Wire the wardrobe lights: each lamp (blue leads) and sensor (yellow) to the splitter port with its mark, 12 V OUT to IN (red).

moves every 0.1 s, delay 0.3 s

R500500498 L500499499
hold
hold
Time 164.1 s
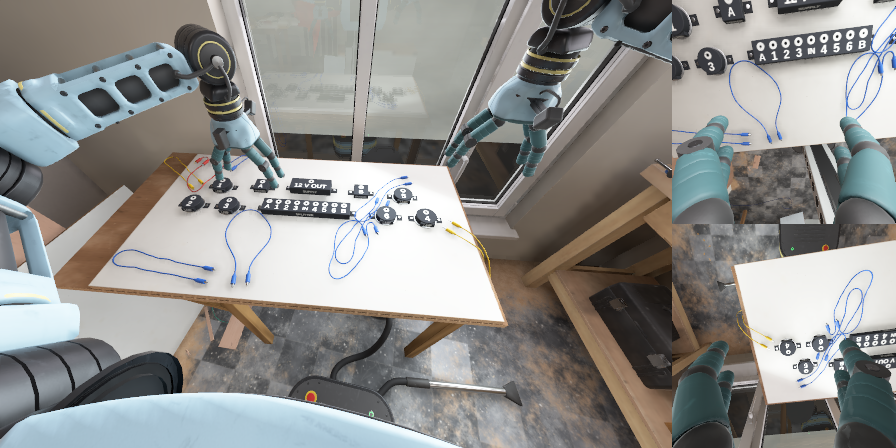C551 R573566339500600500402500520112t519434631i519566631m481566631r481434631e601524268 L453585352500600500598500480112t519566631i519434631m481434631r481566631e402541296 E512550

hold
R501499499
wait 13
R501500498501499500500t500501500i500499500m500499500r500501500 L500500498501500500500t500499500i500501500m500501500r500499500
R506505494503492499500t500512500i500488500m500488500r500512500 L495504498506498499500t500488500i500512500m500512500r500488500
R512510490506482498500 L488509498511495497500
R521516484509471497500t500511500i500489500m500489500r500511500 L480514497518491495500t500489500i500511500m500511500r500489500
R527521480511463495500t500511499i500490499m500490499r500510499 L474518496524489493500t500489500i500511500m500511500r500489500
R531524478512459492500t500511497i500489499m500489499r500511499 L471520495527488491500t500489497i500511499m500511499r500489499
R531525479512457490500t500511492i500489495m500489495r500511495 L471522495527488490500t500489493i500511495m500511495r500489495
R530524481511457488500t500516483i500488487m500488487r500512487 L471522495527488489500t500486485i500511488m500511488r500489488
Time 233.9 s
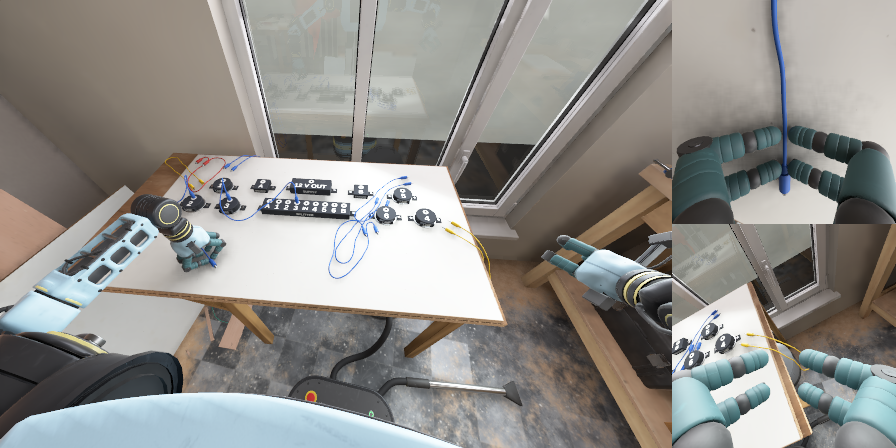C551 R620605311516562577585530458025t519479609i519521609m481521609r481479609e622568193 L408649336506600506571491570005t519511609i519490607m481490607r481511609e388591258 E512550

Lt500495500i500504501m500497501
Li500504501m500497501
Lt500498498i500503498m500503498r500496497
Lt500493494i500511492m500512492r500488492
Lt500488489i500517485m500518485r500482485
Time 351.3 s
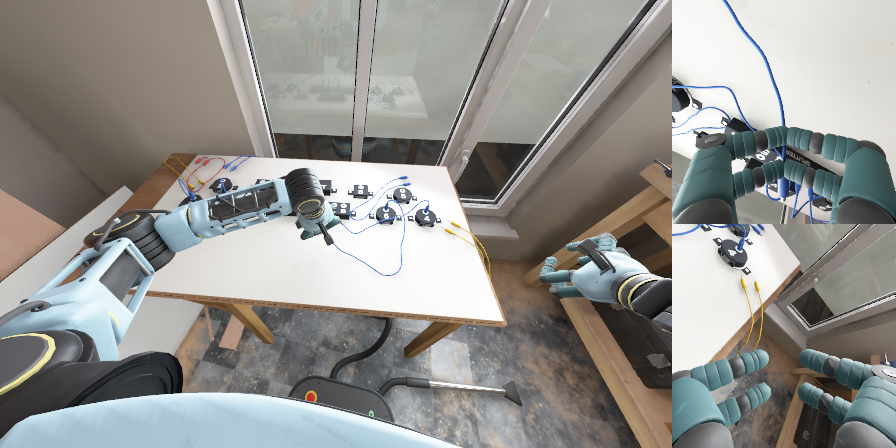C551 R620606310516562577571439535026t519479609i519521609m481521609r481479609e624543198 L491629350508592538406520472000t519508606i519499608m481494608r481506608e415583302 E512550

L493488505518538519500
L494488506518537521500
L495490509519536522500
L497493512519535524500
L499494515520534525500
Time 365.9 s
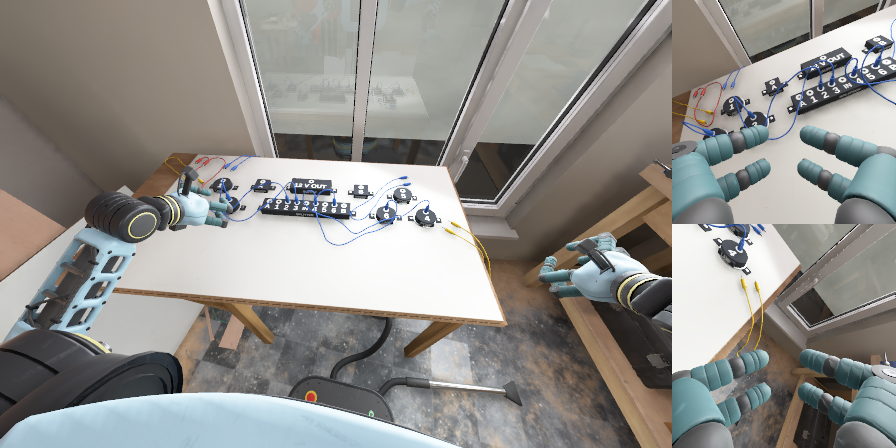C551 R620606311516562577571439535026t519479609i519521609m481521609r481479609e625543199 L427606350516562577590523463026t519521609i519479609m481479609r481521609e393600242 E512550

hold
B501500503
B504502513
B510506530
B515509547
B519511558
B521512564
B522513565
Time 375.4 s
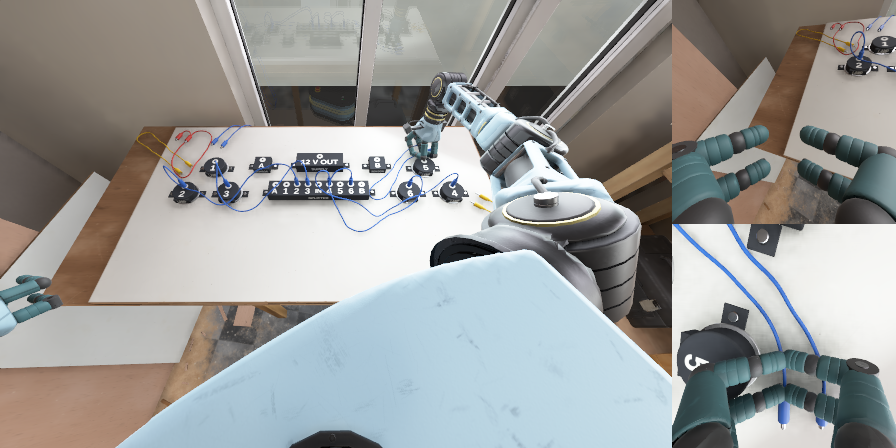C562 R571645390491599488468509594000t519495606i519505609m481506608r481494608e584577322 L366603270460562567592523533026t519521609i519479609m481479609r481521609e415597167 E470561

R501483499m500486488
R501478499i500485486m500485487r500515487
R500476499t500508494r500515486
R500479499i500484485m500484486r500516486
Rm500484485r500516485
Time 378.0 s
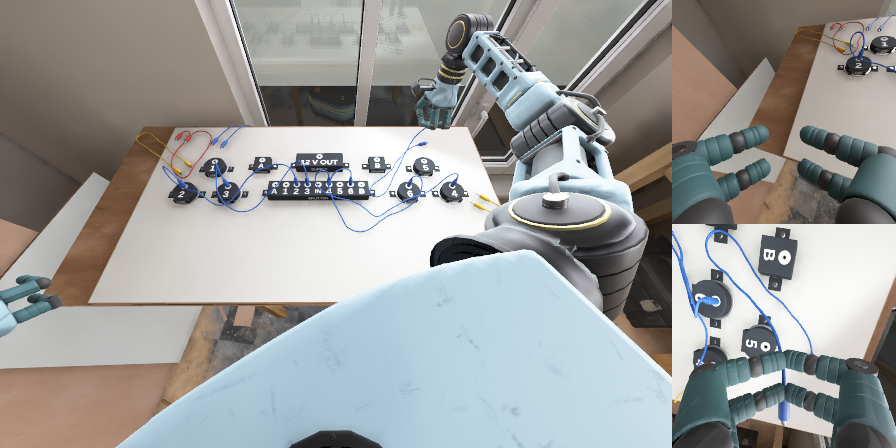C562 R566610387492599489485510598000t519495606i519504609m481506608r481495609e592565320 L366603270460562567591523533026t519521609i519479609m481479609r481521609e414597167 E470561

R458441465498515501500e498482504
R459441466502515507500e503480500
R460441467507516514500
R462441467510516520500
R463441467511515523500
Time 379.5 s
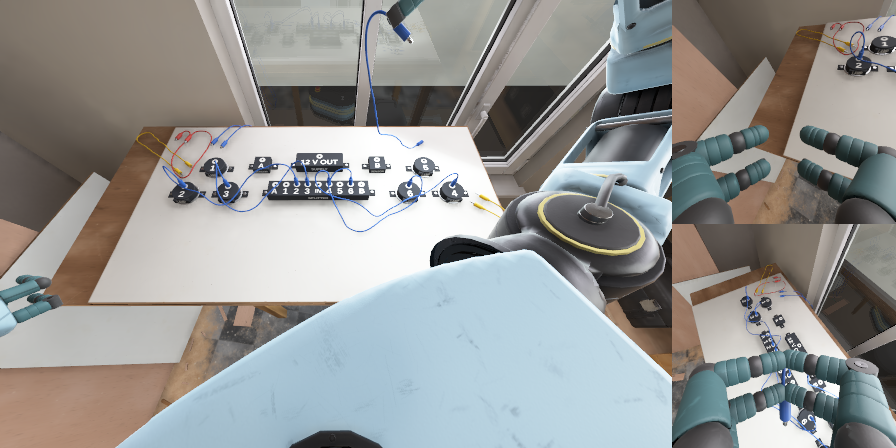C562 R515534347436570533548502588000t519495606i519504609m481506609r481495608e602550313 L366603270460562567591523533026t519521609i519479609m481479609r481521609e414597167 E470561

R460448458517500526500
R458452454518500526500
R457455451518501526500
R458458452518501525500
R465465458515500521500
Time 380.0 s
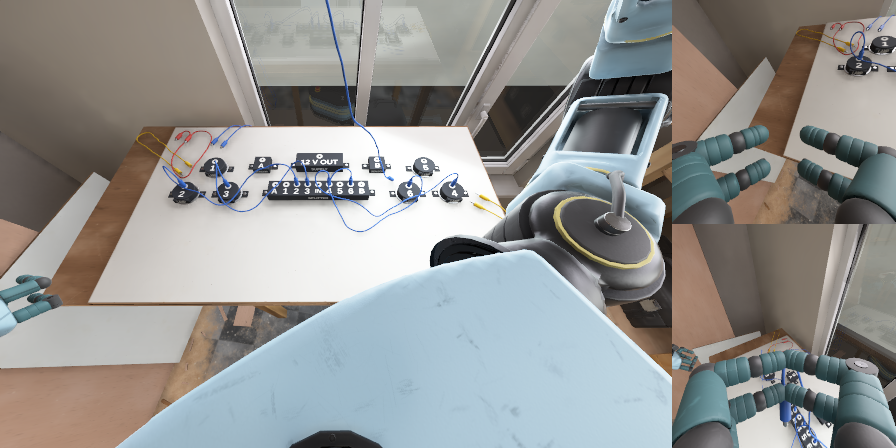C562 R498509331418531549552503585000t519495606i519504609m481506609r481495608e592547321 L366603270460562567591523533026t519521609i519479609m481479609r481521609e414597167 E470561

R474474468511499516500e465481509
R486485480507499510500
hold
R501497497
hold
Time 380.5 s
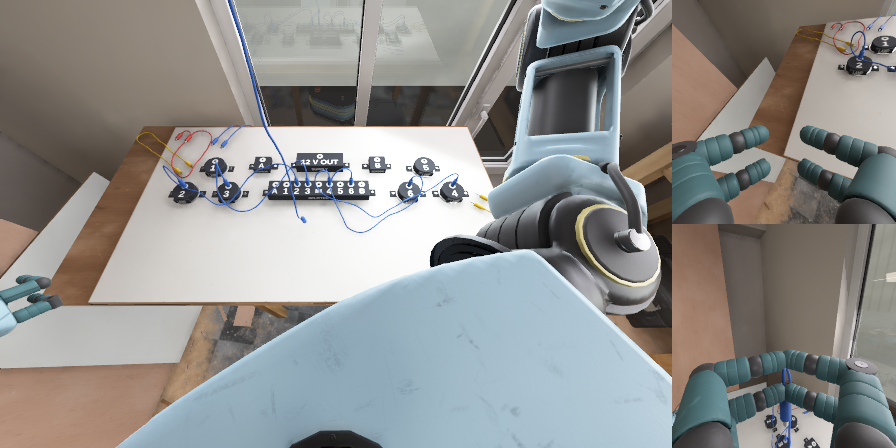C562 R482491313416492553553500585000t519495606i519504609m481506609r481495609e572537330 L366603270460562567591523533026t519521609i519479609m481479609r481521609e415597167 E470561

hold
hold
hold
R502500499
hold
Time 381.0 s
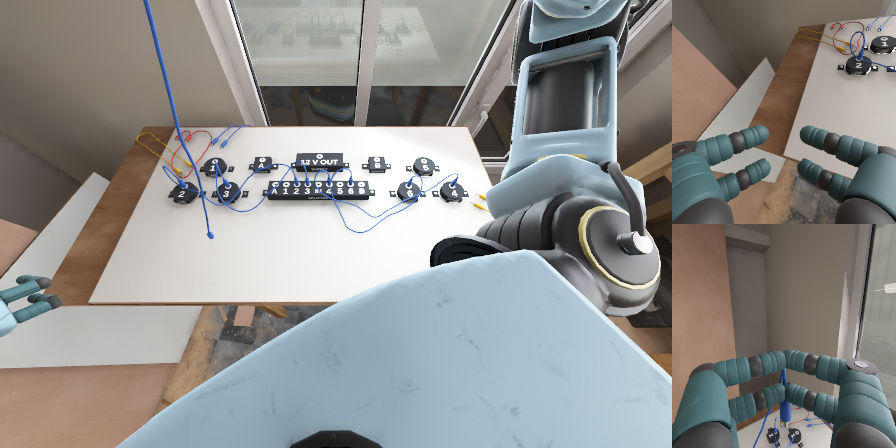C562 R480489311416486552553499585000t519495606i519504609m481506609r481495609e570536330 L366603270460562567591523533026t519521609i519479609m481479609r481521609e415597167 E470561

hold
hold
hold
R490505507504502497500
R476512515510504492500
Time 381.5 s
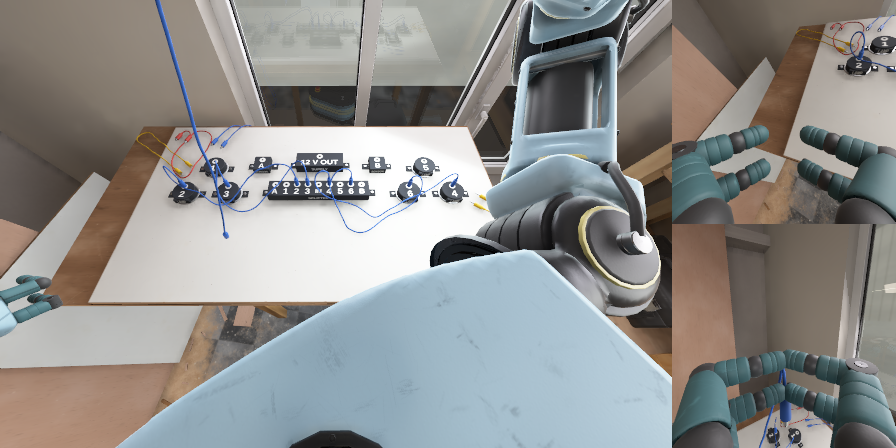C562 R480489311416486552553499585000t519495606i519504609m481506609r481495609e570536330 L366603270460562567591523533026t519521609i519479609m481479609r481521609e415597167 E470561

R459523523518506484500
R450533526526508477500
R454541522531509471500e480497503
R465546514534509468500e485493500
R475548508535509467500e488493500
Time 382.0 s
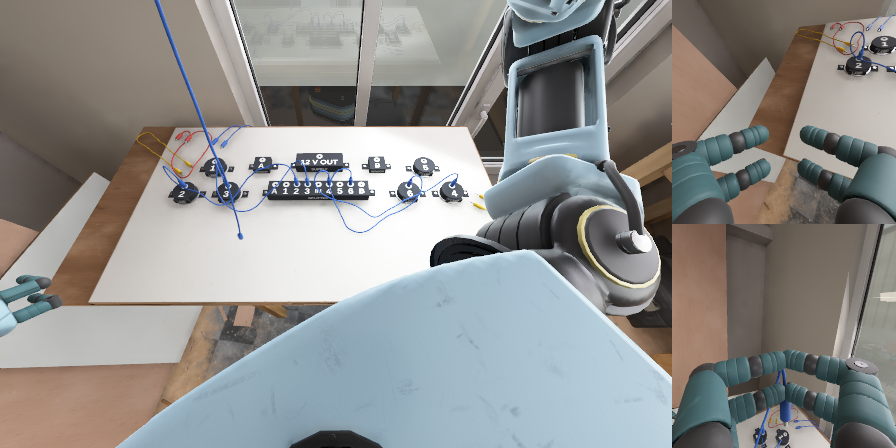C562 R470494317417489555556481581000t519495606i519504609m481506609r481495609e564537332 L366603270460562567591523533026t519521609i519479609m481479609r481521609e414597167 E470561

R480549506535508465500e488493500
R486548511535507464500e493494499
R493546518534507464500e501496499
R505542529533506463500e516497497
R517539539532506463500e529502496
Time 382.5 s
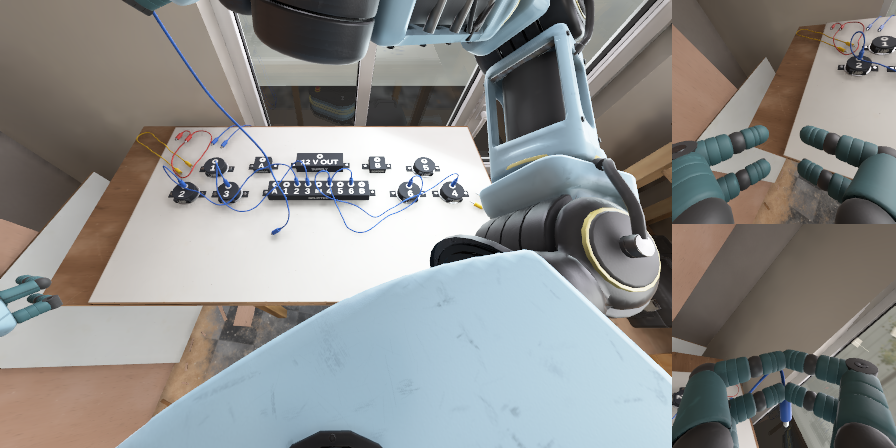C562 R456513323422497562543426551000t519495606i519504609m481506609r481495609e559535332 L366603270460562567591523533026t519521609i519479609m481479609r481521609e415597167 E470561

R528537546531505462500e540505493
R537536549531505462500e547510490
R544535550530504461500e551513485
R549534550528504462500e554516481
R554533547527503462500e554518475
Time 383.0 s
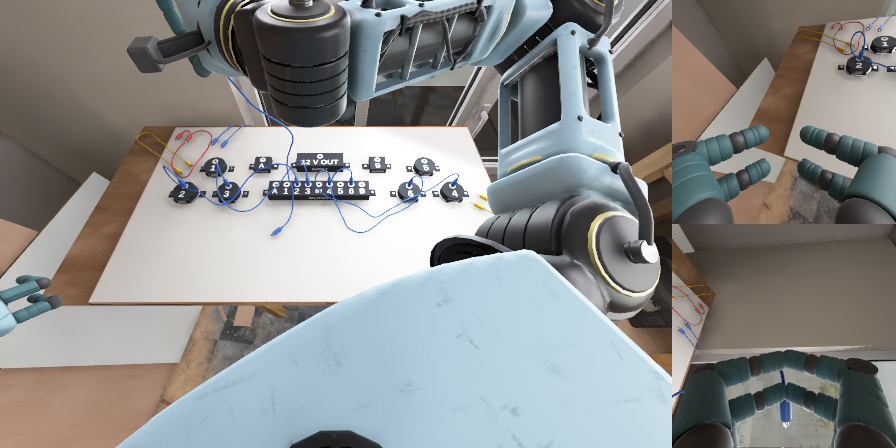C562 R460534339430506571488401496000t519495606i519504609m481506609r481495609e571536330 L366603270460562567592523533026t519521609i519479609m481479609r481521609e415597167 E470561

R558531544526503463500
R562529541525503463500
R564528539524503463500
R566528536523502462500
R567528533523502462500
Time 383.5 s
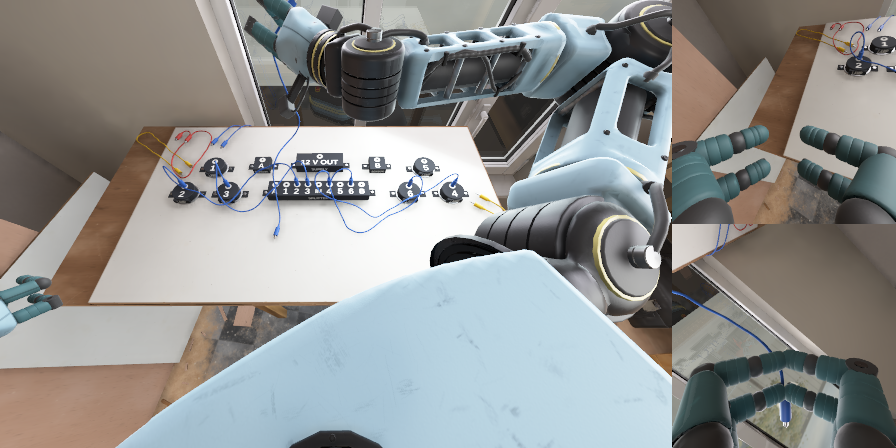C562 R480548359437511577441429462000t519495606i519504609m481506609r481495609e591542322 L366603270460562567592523533026t519521609i519479609m481479609r481521609e415597167 E470561

R568528529523502460500
R569527526523502458500
R568526520523501457500e522515453
R565525516522501456500e518511456
R560524510522501455500r500518481
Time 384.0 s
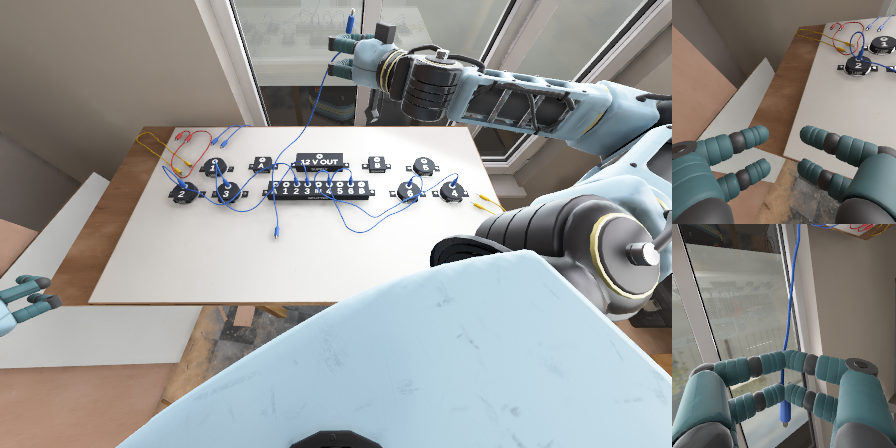C562 R512562377448515584415498448000t519495606i519504609m481506609r481495609e612556298 L366603270460562567592523533026t519521609i519479609m481479609r481521609e414597167 E470561

R556524506521501454500
R550523502520501454500
R545522499519501454500
R540521497518501454500e504495478
R536520496517501453500e503495482
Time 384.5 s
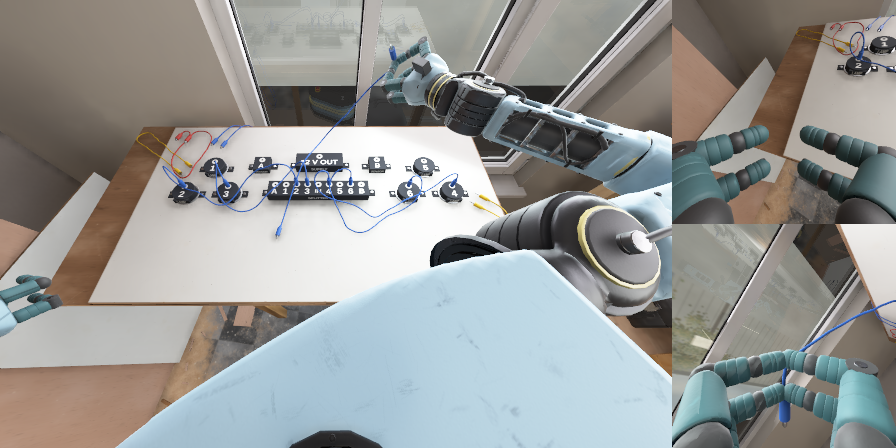C562 R538573383459516590434562458000t519495606i519504609m481506609r481495609e617559284 L366603270460562567591523533026t519521609i519479609m481479609r481521609e414597167 E470561

R531520495516501453500
R528520494515501453500
R524520494514502453500
R521520493513502453500e500490502
R518521492512502452500e499491506
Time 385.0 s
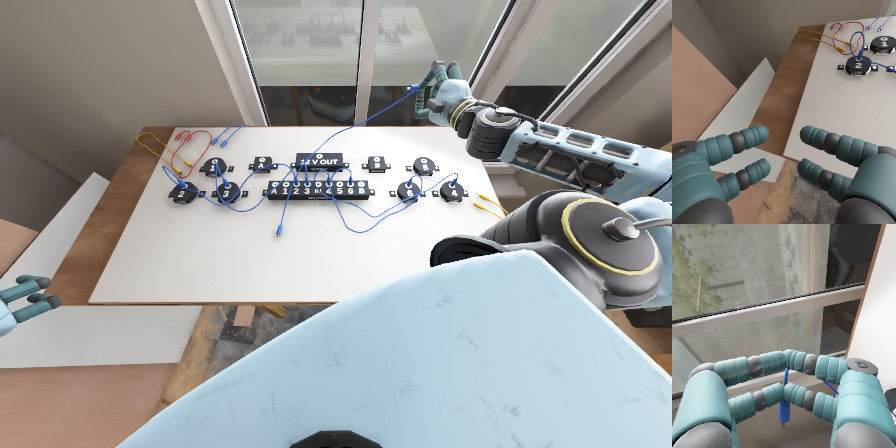C562 R557583383473515595502599485000t519495606i519504609m481506609r481495609e620555273 L366602270460562567591523533026t519521609i519479609m481479609r481521609e414597167 E470561

R516522491511502452500e499492508
R514522490510503452500e499491512
R513523489509503452500e498493515
R512524491508503451500e496496521
R512528495507504453500e495500527
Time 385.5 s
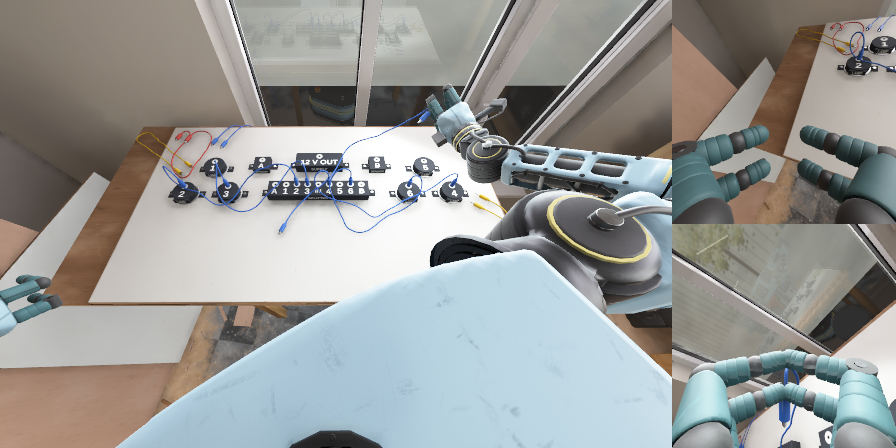C562 R566593380485511598570572502000t519495606i519504609m481506609r481495609e619550276 L366603270460562567591523533026t519521609i519479609m481479609r481521609e414597167 E470561

R511540504505504461500e490509541
R509552513504503471500e483517551
R505552516502502483500
R501542514
R500525508
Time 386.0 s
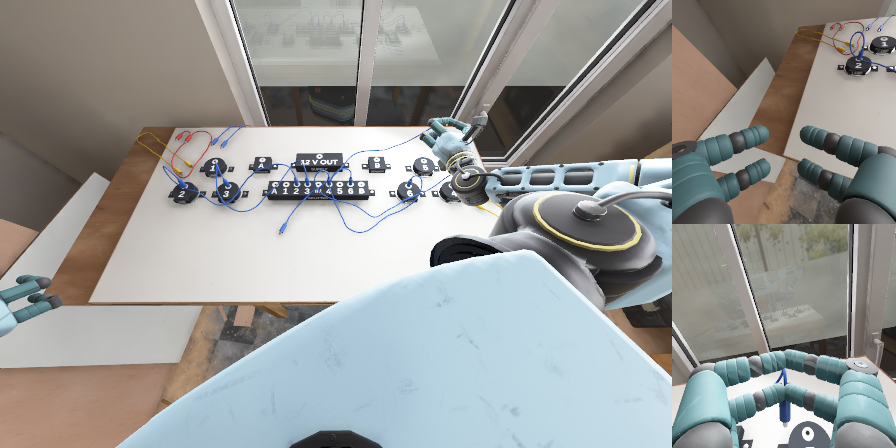C562 R572606378497506600599510503000t519495606i519504609m481506609r481495609e616552290 L366603270460562567591523533026t519521609i519479609m481479609r481521609e414597167 E470561

hold
hold
hold
hold
hold
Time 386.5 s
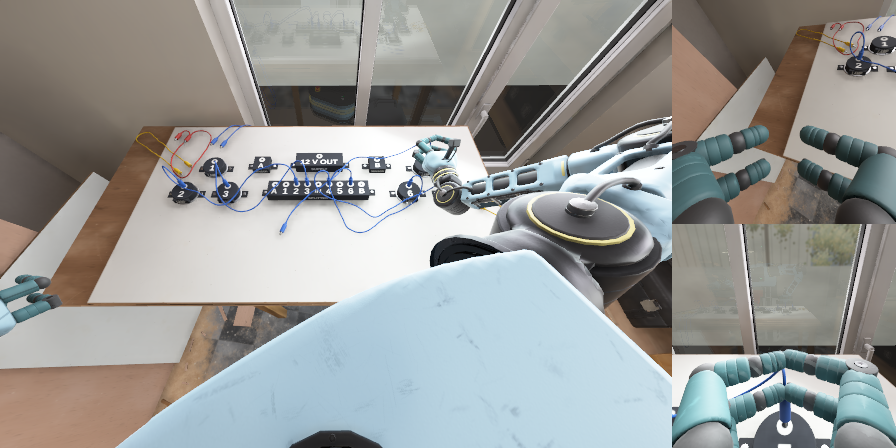C562 R573620383498505600600500502000t519495606i519504609m481506609r481495609e611557300 L366602270460562567591523533026t519521609i519479609m481479609r481521609e414597167 E470561

hold
hold
R500499499
hold
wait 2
R500503502
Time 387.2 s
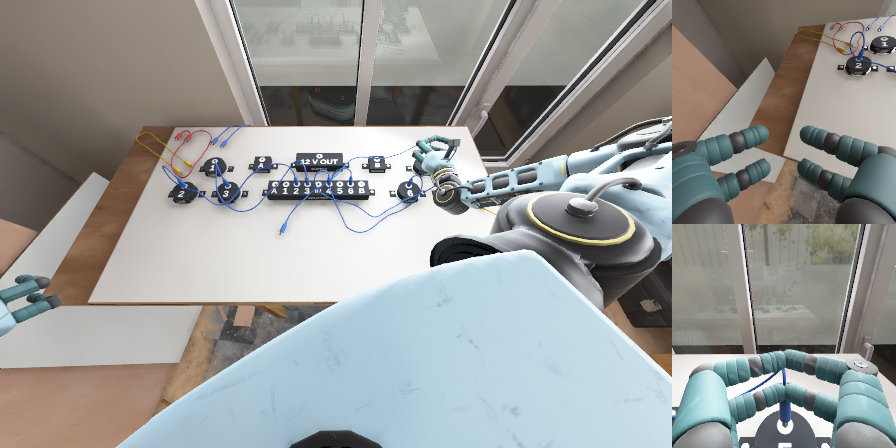C562 R573620383499505600600500501000t519495606i519504609m481506609r481495609e611557300 L366602270460562567591523533026t519521609i519479609m481479609r481521609e414597167 E470561

R500506505
R500507505
R499506504
R500505502
R500505501
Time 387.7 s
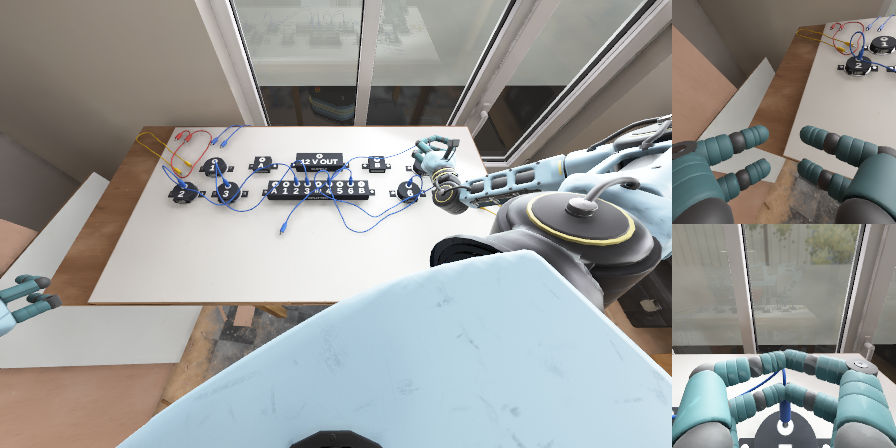C562 R573621384499505600600500501000t519495606i519504609m481506609r481495609e610557302 L366602270460562567591523533026t519521609i519479609m481479609r481521609e414597167 E470561

R500505500
R500505500
R500503498
R501502495
R501502493
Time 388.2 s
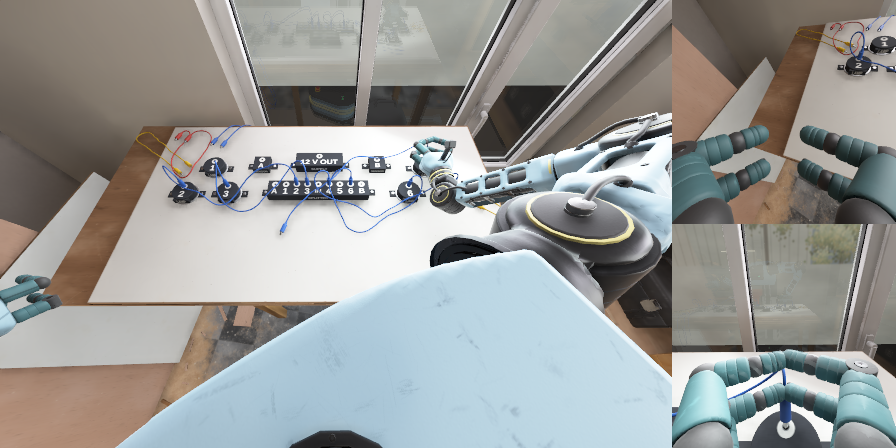C562 R573624385498505600600500502000t519495606i519504609m481506609r481495609e608559305 L366602270460562567591523533026t519521609i519479609m481479609r481521609e414597167 E470561

R501502492
R501502492
R501502492
R501503493m500481481
hold
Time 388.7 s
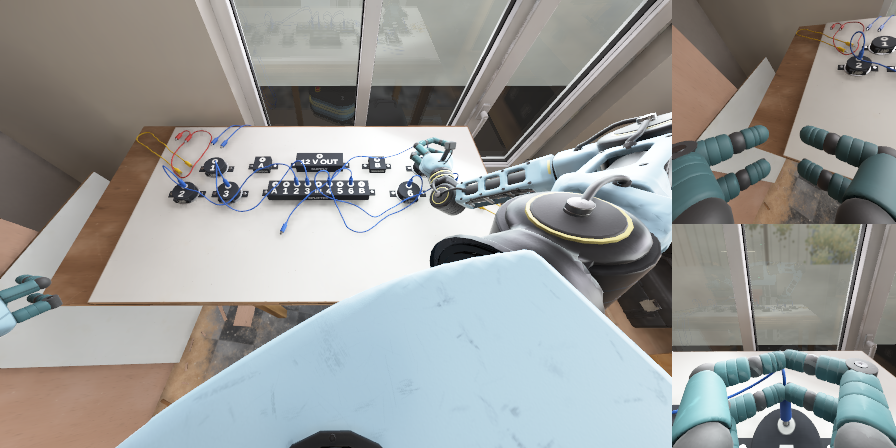C562 R573624384499504600600500501000t519495606i519504609m481506609r481495609e609558304 L366602270460562567591523533026t519521609i519479609m481479609r481521609e414597167 E470561

hold
hold
Rm500481480
hold
hold
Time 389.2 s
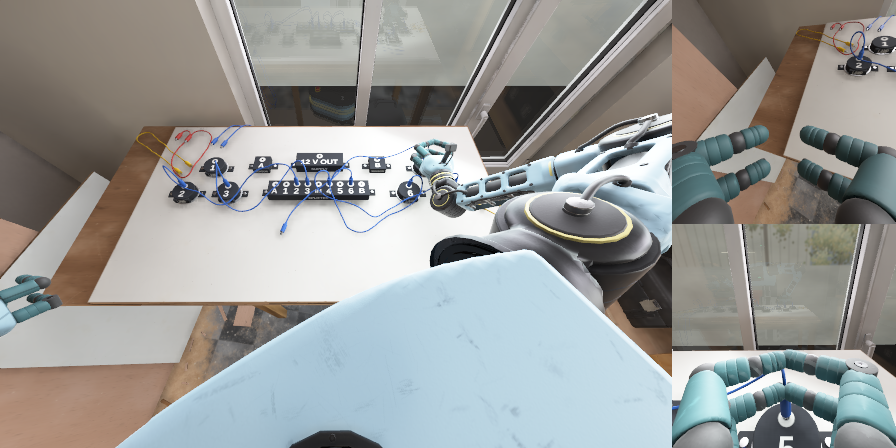C562 R573624383499504600600500501000t519495606i519504609m481506610r481495609e609558304 L366602270460562567591523533026t519521609i519479609m481479609r481521609e414597167 E470561

R501504497
R502505498
R502508497
R501511497
R501513497
R502515497
R502515497r500519480
hold
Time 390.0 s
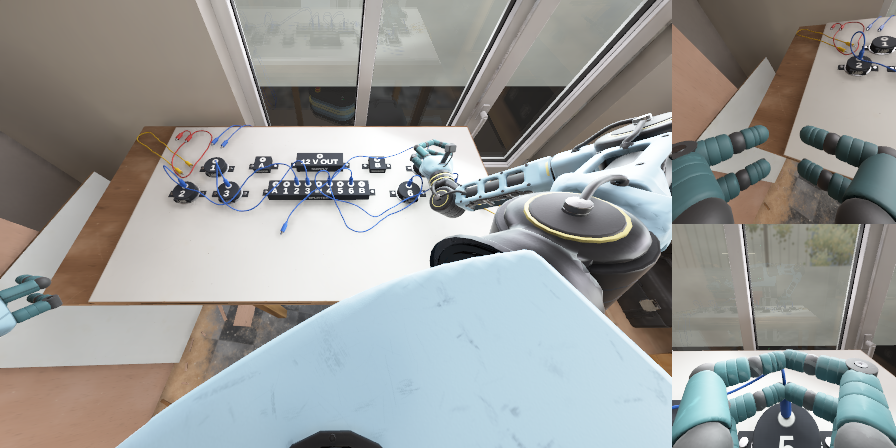C562 R573624384499503600600500501000t519495606i519504609m481506610r481495609e608559306 L366603270460562567592523533026t519521609i519479609m481479609r481521609e415597168 E470561

Ri500482481
hold
R502509500
hold
hold
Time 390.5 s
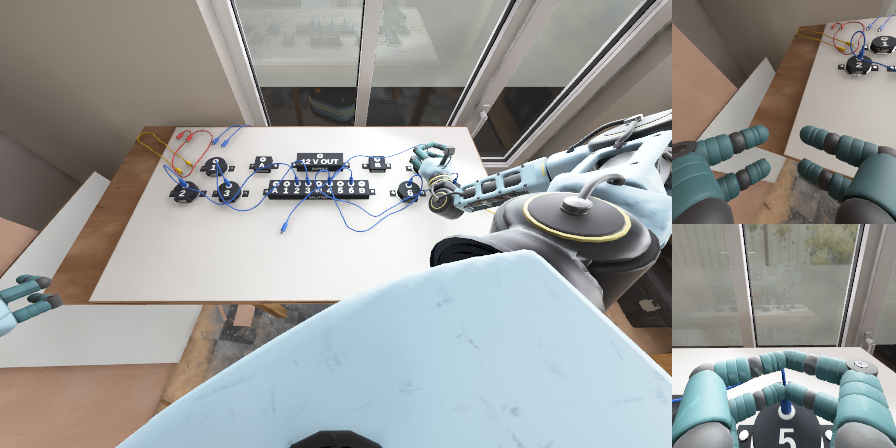C562 R573626384499504600600500501000t519495606i519504609m481507610r481494610e608560307 L366602271460562567592523533026t519521609i519479609m481479609r481521609e415597168 E470561

R502504500
R502500499i500482482r500519480
R502499499t500506495i500488487m500486485r500514485
R501499499t500497500i500500496m500498494r500502494
Rt500490503i500509500m500507499r500492499
R500499499i500510501m500509500r500490500
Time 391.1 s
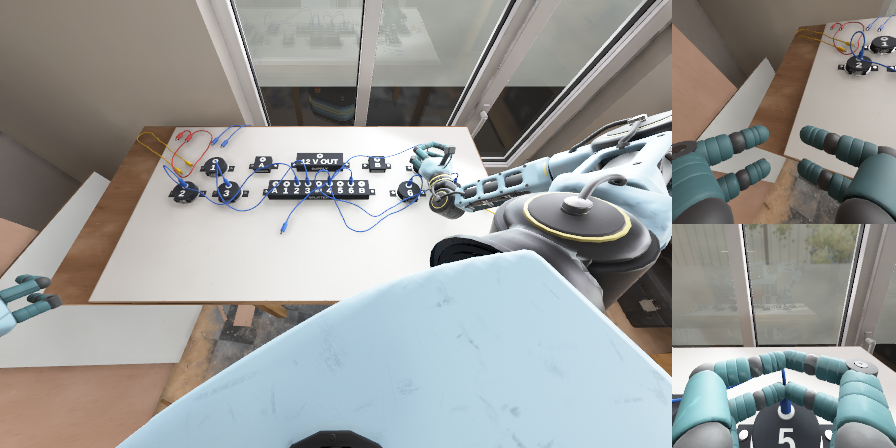C562 R573626383499505600600500501000t519495606i519504609m481507610r481494610e608559305 L366602270460562567592523533026t519521609i519479609m481479609r481521609e415597168 E470561

Rm500509501r500490501
Rt500497501m500505501r500495501
Ri500502500m500501500r500499500
Rt500496500i500504500m500503500r500498500
R500499495t500497500
